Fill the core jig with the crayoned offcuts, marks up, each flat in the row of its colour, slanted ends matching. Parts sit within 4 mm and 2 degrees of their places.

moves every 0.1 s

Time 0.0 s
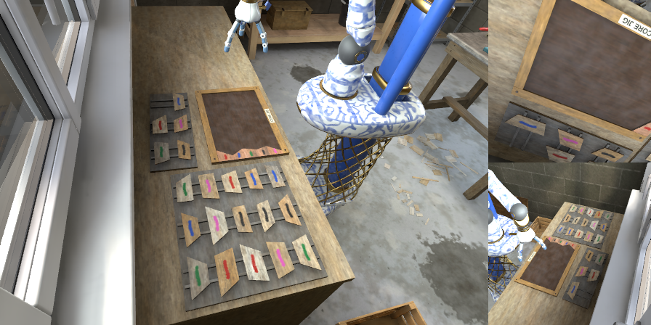C549 R510630507501600500515500401142t500418647i571541647m429541647e587543501

hold
R500497500
R500490500e500491500
R500482500e500482500
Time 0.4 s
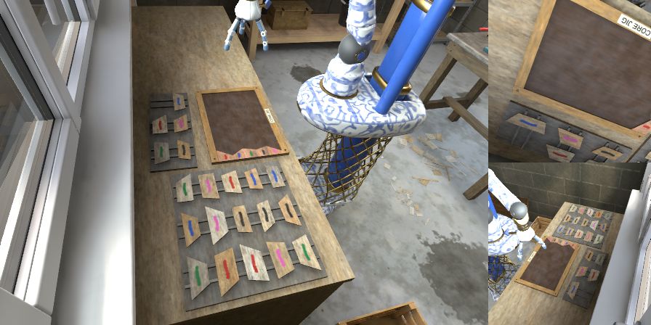C549 R510627507501600500516500401142t500418647i571541647m429541647e587542501

R500477500e500477500
R500480500e499478500
R500486500e499483500
hold
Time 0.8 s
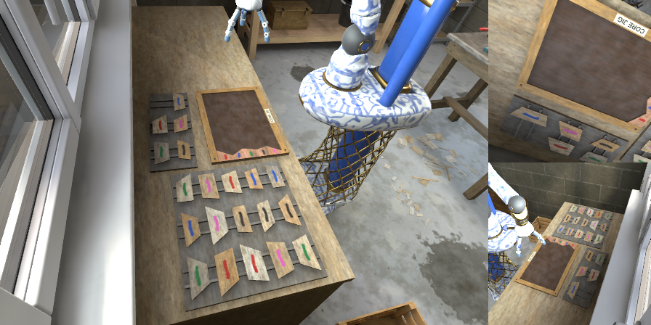C549 R510620507501600500516499401142t500418647i571541647m429541647e587533501

hold
hold
hold
hold
B502500501
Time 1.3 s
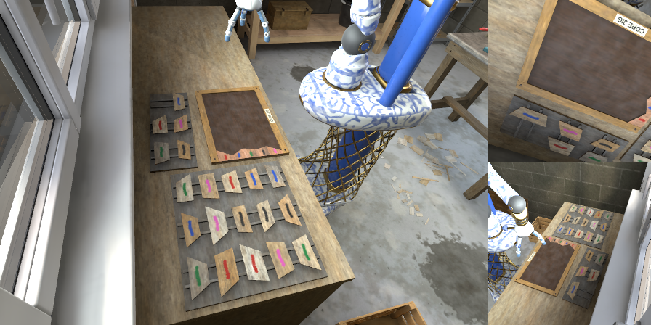C549 R510620507501600500516499401142t500418647i571541647m429541647e587533501

B508500505
B518500510
B528500516
B535500519
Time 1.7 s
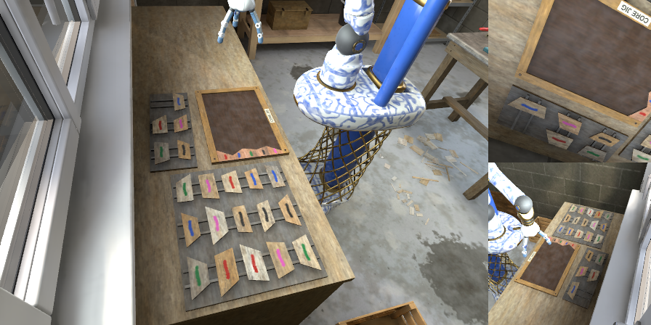C549 R501620502501600500519499402142t500418647i571541647m429541647e581533499

B537500521
B534500520
B529500517
B519500511
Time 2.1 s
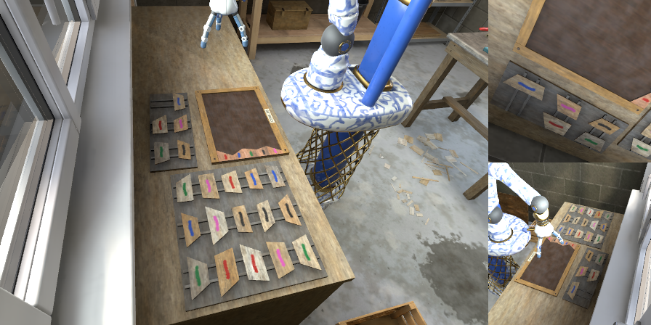C549 R488620493501600500524500403142t500418647i571541647m429541647e567533494

B509500505
hold
hold
hold
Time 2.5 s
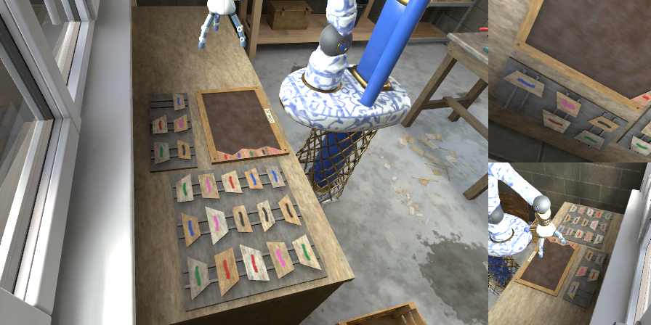C549 R488620492501600500524500403142t500418647i571541647m429541647e565533493

hold
hold
R496504498500504500500t500503500i498499500m502499500
R492509495500509500500t500508500i493496500m507496500
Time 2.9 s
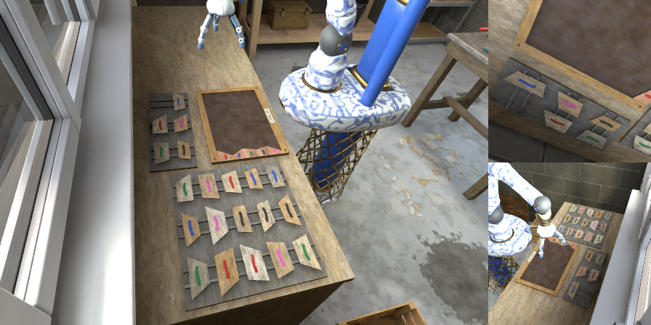C549 R486621492501600500521500402142t500420647i569540647m431540647e564533493

R485516491500517500500t500512500i490494500m510494500
R479522488500524500500t500510500i491495500m509495500
R473528484500530500500t500508500i491495500m509495500
R469532482500534501500t500506500i491495500m509495500
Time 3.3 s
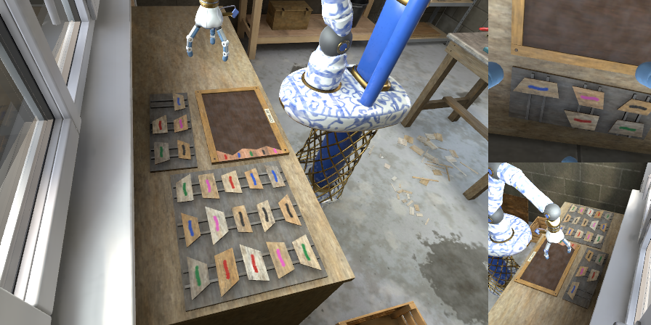C549 R477631487502600500485500401116t500433647i557533647m443533647e554537489

R468534481500536501500t500505500i491495500m509495500
R468535481500537501500t500506500i491495500m509495500
R467540481500537501500t500507500i491495500m509495500
R467546481500537501500t500507500i491494500m509495500
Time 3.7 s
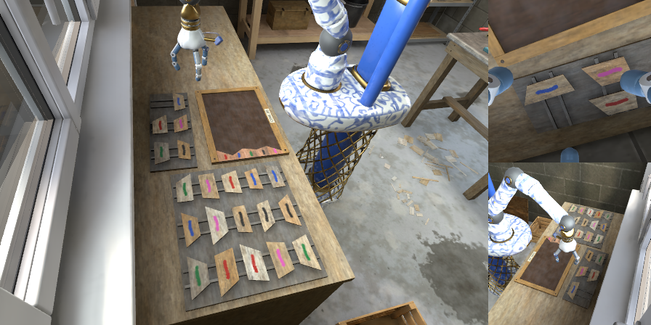C549 R463647480502600500437501423094t500441647i546527647m454527647e538548480

R467550481499536501500t500508500i490494500m510494500
R467552481499537502500t500508500i490494500m510494500
R467552481500537502500t500508500i496498500m504497500e469549477
R467550481500537502500t500508500i496498500m504498500e472552479
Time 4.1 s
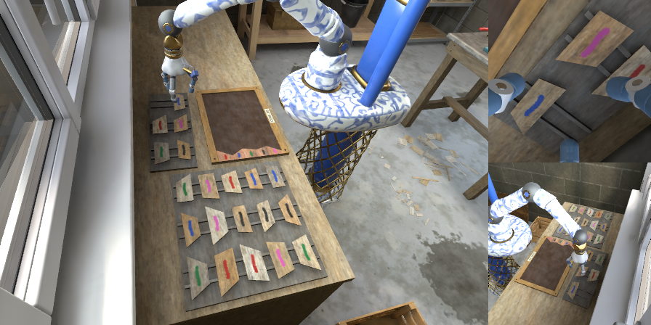C549 R449668472501600500406501465073t500451647i537521647m463521647e523566472

R467538481500536501500t500510500e476551485
R468524482499536501500t500505499i490494498m510494498
R471514484499533502500i499499499m501499499
R475510486500528502500t500502500
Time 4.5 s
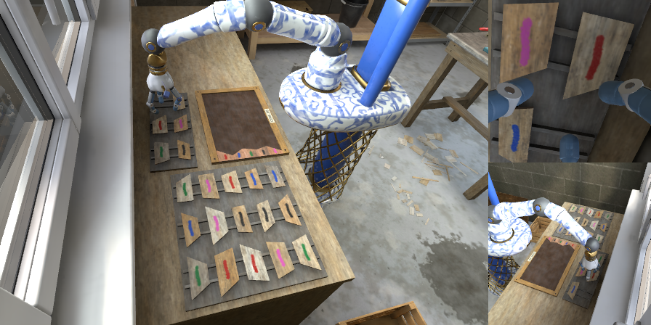C549 R437678466501600500401501514061t500458646i532518646m468518646e514587468

R482507489500520501500
R488505493499513501500
R493502497499507501500
hold
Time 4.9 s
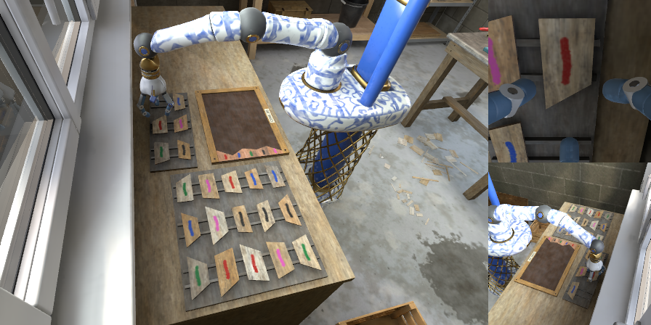C549 R432680463500600500405500530063t500460647i534520646m466520646e510596470

hold
hold
Rt500499500i503502501m502499501
hold
hold
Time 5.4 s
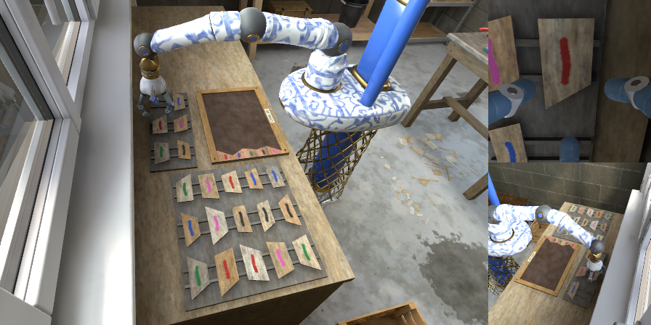C549 R432680463500600500405500530065t500460647i536521647m467519647e510596470

Rt500499500m501500500
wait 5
R502503499
R503507497
R503512496500501500500
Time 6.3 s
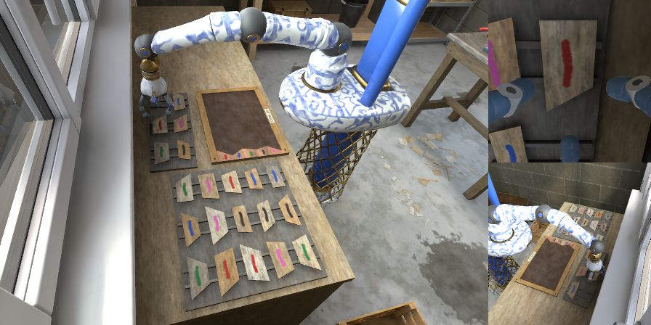C549 R433681463500600500405500530065t500459647i537521647m468519647e511596469

R503516496
R503519497
R502519498
R501515499
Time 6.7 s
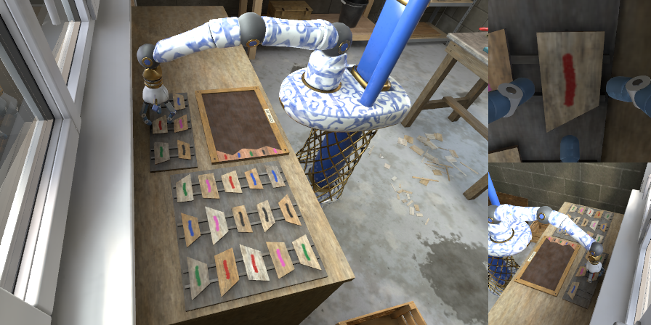C549 R434689461500600500405500531065t500459647i537521647m468519647e510600468

R500511500
R500506500
R500504500
R500502500
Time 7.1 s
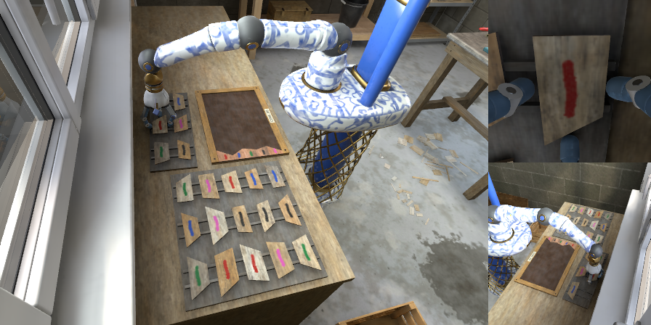C549 R434692461500600500405500531065t500459647i537521647m468519647e510602468

hold
R500500500
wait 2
Rt500504500i497498500
hold
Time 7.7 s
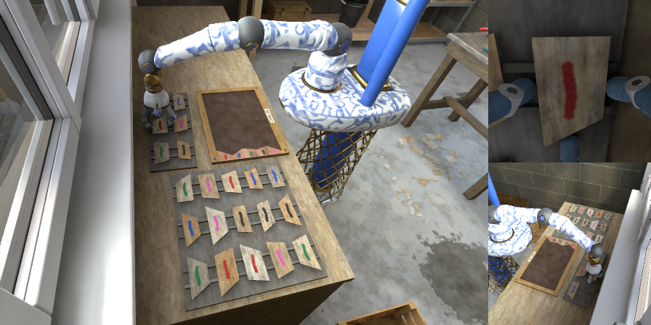C549 R434692461500600500405500531063t500461647i536521647m468519647e510602468

Rt500503500
hold
Rt500501500i498499499
Rt500502500i497498499
Rt500503499i497498498
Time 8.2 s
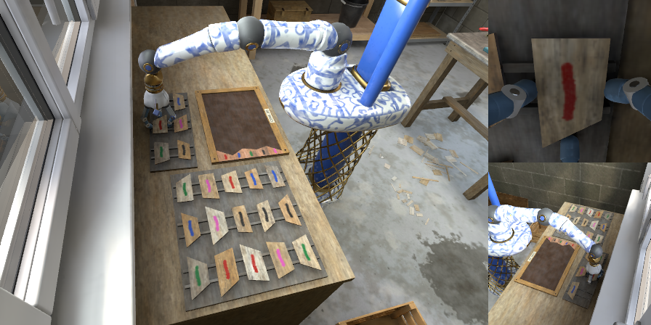C549 R434692461500600500405500531061t500462647i534520647m468519647e510602468

hold
Ri497497499
Ri498496500
hold
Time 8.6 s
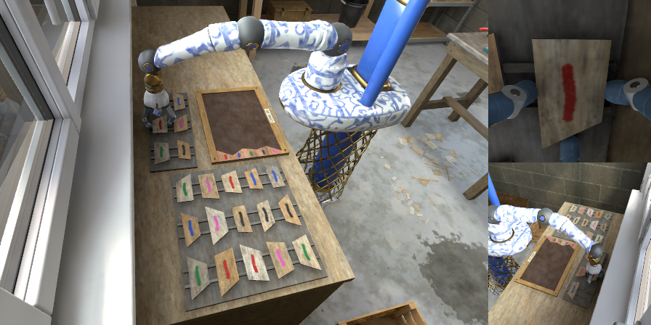C549 R434692461500600500405500531060t500463646i534520646m468519647e510602468

hold
R500496500
R500492500
R500488500
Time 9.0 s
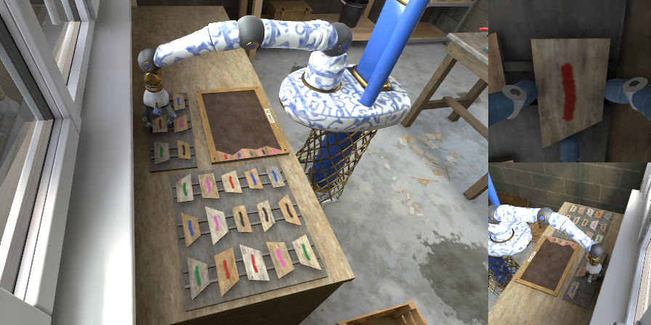C549 R434691461500600500405500531060t500462646i534520646m468519647e510601468

R500486500
R500490500
hold
hold
B499500500
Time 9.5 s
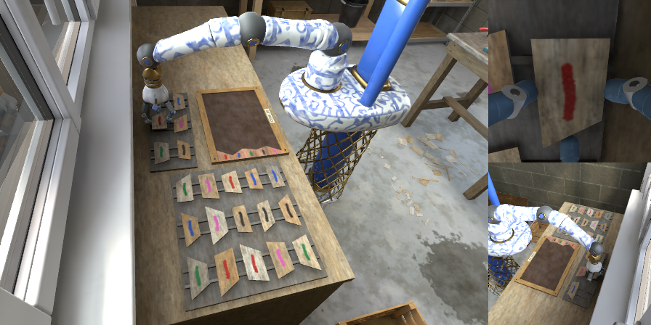C549 R433687461500600500405500531060t500462646i534520646m468519647e510599468

B492503500
B482507500
R502498500 B474509500
B476508500
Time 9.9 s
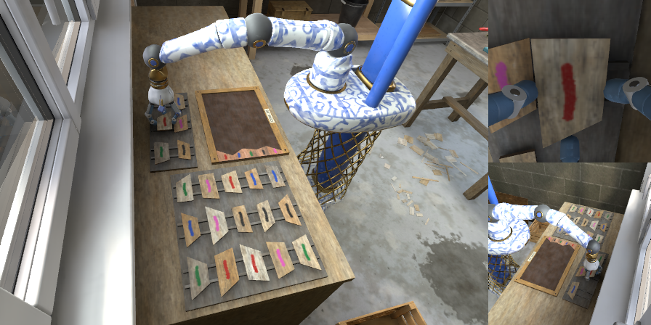C549 R440687461500600500405500531060t500462646i534520646m468519647e517599467

B486505500
hold
hold
hold
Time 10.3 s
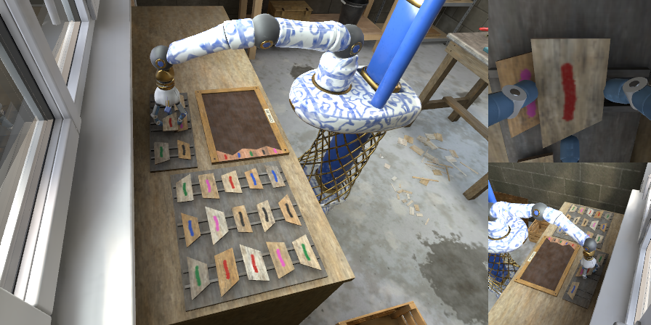C549 R444687460500600500405500531060t500462646i534520646m468519647e521598467

hold
hold
hold
R502496502500496500500
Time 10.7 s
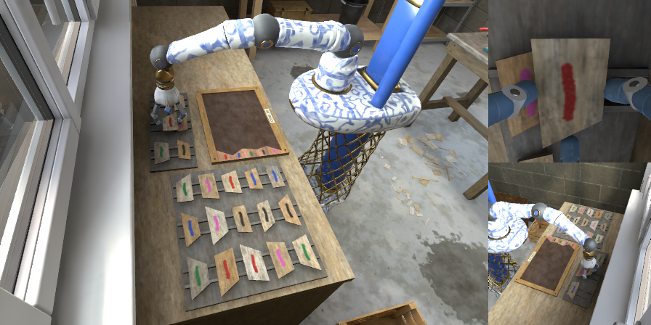C549 R444687460500600500405500531060t500462646i534520646m468519647e521599467

R504492504499491500500
R506489508498483500500
R508491512498476500500
R511494515497470500500
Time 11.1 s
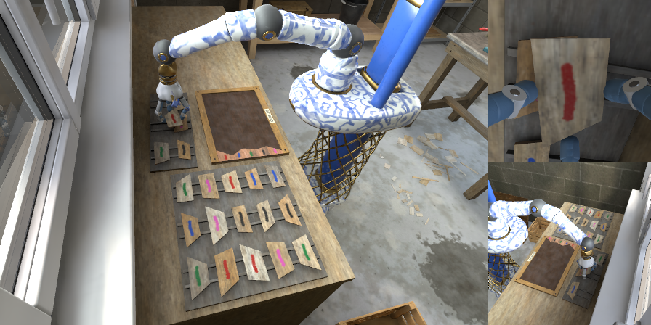C549 R446684463500600498400500509060t500462646i534520646m468519647e522591468

R513497517497466500500
R514499517496464501500
R513500517497463501500
R513500517497463501500
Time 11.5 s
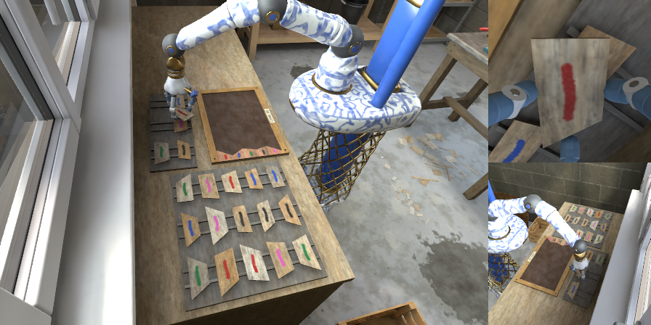C549 R452683470501600493409498460060t500462646i534520646m468519647e523582474

R513500517496463502500
R514499518496464503500
R514499517496464503500e502485520
R513500517496463503500e502488521
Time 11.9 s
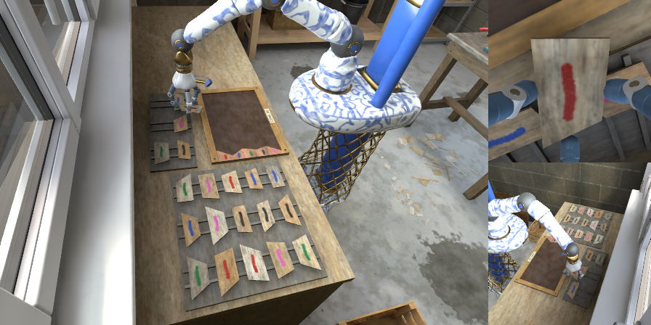C549 R458683476501599488441491420060t500462646i534520646m468519647e525575483

R513500517496463504500
R513500518496464504500
R514500518495464505500
R514500518495464505500
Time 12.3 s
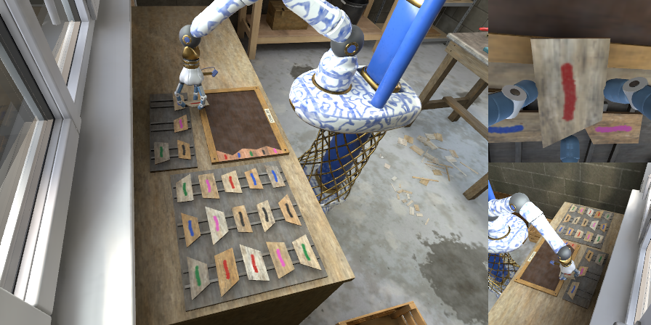C549 R464683483502598482490483402060t500462646i534520646m468519647e526570494

R514499517495464506500
R513499517495464507500
R513500517495464507500
R514500518495464507500
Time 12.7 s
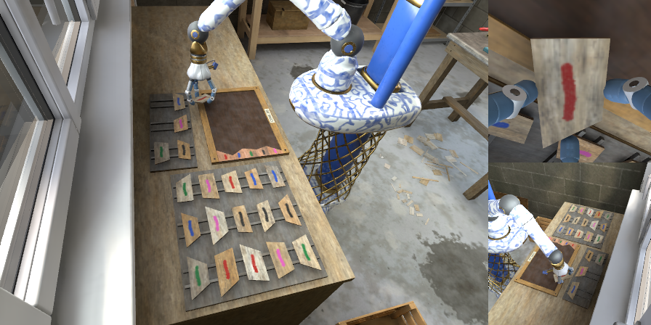C549 R470683490503597477542478412060t500462646i534520646m468519647e528567506

R513500517495464508500
R513500517495464509500e507497526
R514501517495465509500e508499530
R513503516495469508500e508504536
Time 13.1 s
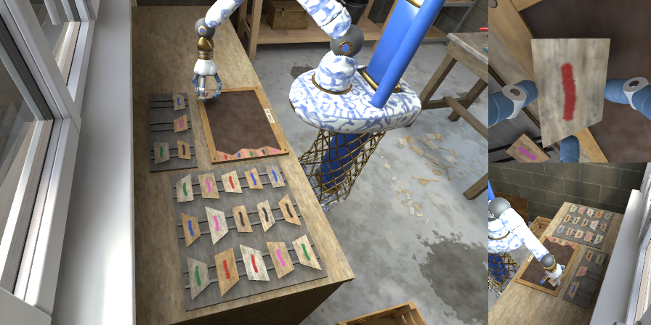C549 R476683496504596472582481446060t500462646i534520646m468519647e532566518

R510505514496474507500e507509538
R507506510497481505500e505510531
R504505506498488503500e503509523
R502503503499494502500e502506514
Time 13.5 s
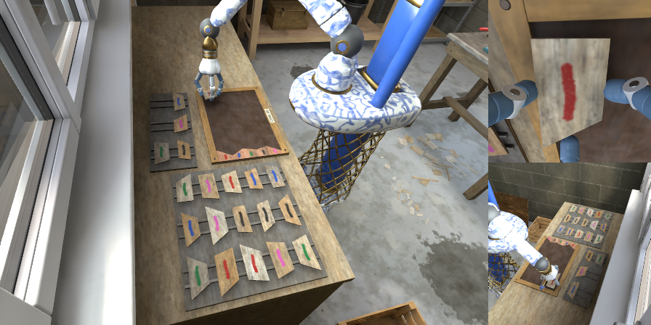C549 R479685500505595469595486473060t500462646i534520646m468519647e535570531

hold
hold
R500499499500500500500
hold
hold
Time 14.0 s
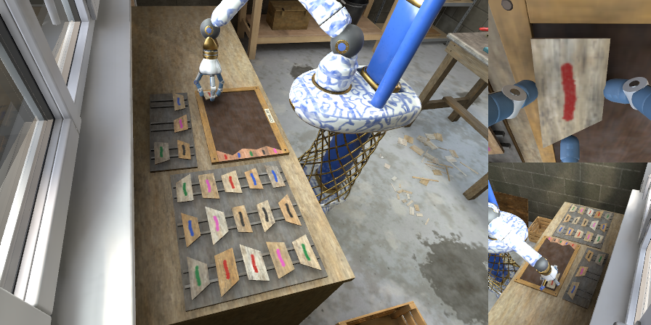C549 R479685500504595469596487475060t500462646i534520646m468519647e535570532

R500503501e499505505
R499506502500499499500e498509507
R499507502e498509507
R500506501e499507505
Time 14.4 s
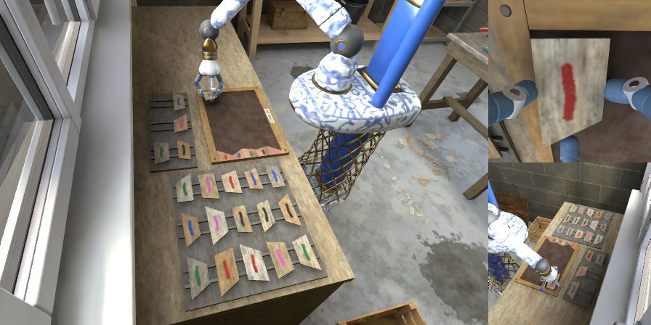C549 R479687501505595469596486476060t500462646i534520646m468519647e534573534

R500505500e500505505
R500504500e500505505
Re500504506
hold
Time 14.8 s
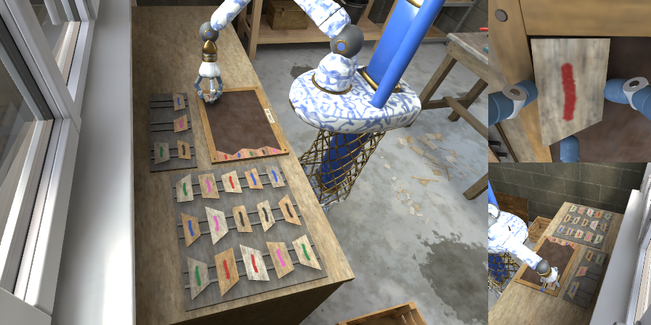C549 R479689501505595469596486476060t500462646i534520646m468519647e534575537

hold
hold
Rt500495500i504502500m498501500
Rt500492500i507504500
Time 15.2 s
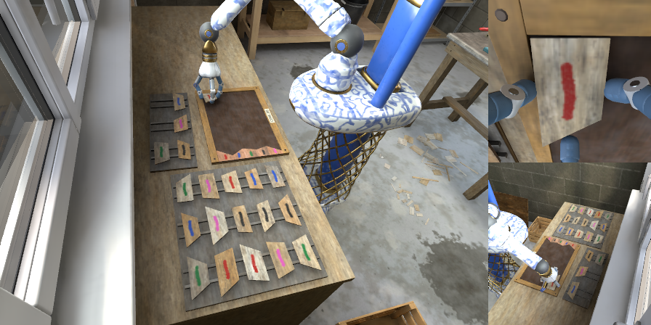C549 R479689501505595469596486476064t500460646i536520646m467519647e534575537

Rt500490500i509506500
Rt500498500i503502500
Rt500503500i498499500
hold
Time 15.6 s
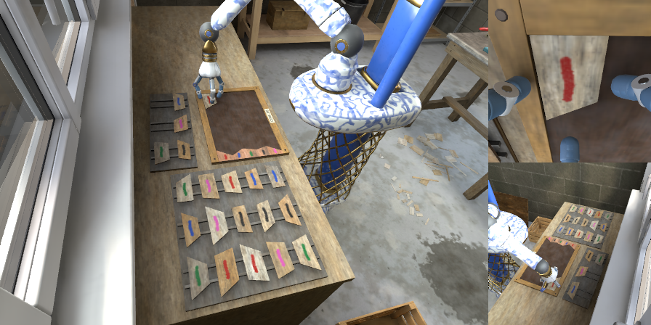C549 R479689501505595469596486476070t500456646i540523646m466520647e534575537

Rt500503500i497498500
hold
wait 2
R501503498510501505500
R502505496520501510500
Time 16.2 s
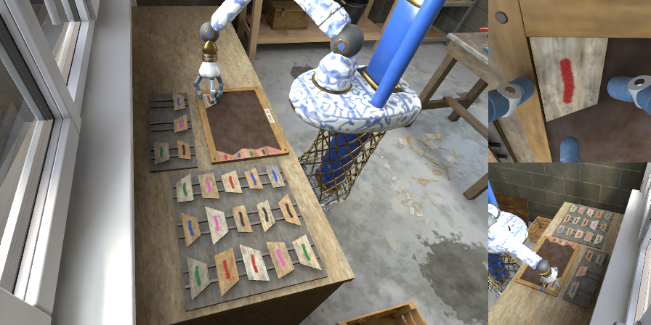C549 R479690501504596473596489474067t500458646i538522646m466520647e534573534

R501505493524501513500
R499504494523501512500
R497502496515501508500
R495500497506500504500
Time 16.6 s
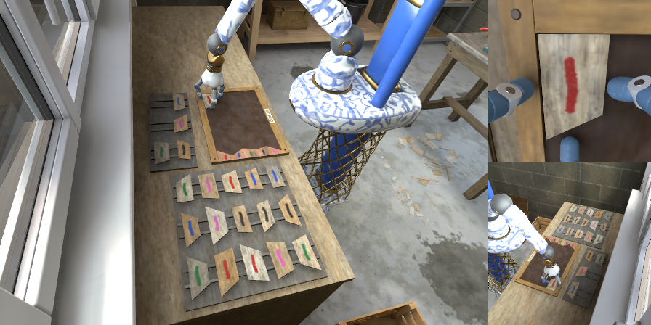C549 R479692500490599503596511473067t500458646i538522646m466520647e532564511

R496500500
R496500500
R498500502
R499501505
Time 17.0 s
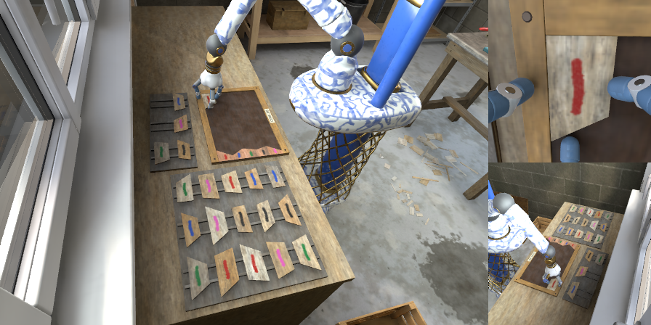C549 R477692500489599504596512473067t500458646i538522646m466520647e531564510

R500501505m500499499
Ri499499501
R500500498
R500500495m501499500
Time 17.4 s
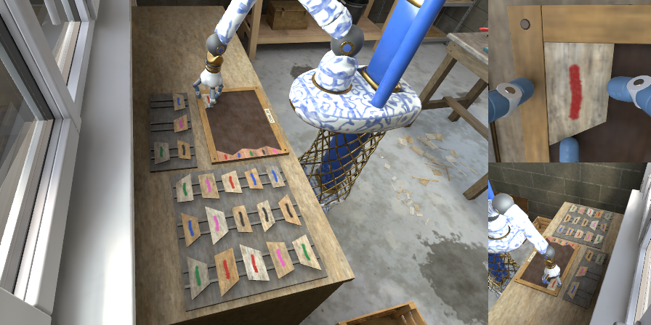C549 R477692501489599504596512473067t500458646i538522647m466519646e531564510

R501500496
R503500499i498500500m500500501
R503500501i497500499
Ri497501498m500501500
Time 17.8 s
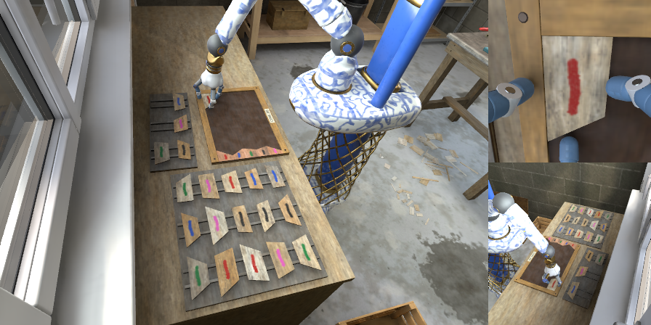C549 R478692500489599504596512474066t500458646i537521647m466519647e532563509

hold
Ri501501500
Ri502500501
Ri502500501
R500499500
R500495500
